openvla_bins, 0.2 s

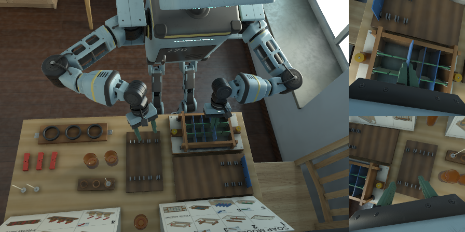R -113 72 1026, 12 74 66, -85 41 -31, 60. L 182 48 1161, -6 78 63, -99 4 -14, 2. Base. Camera 1914, 11 -45 -88

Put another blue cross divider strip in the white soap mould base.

128 128 128 128 128 128 140 128 130 132 128 128 128 1 128 128 128
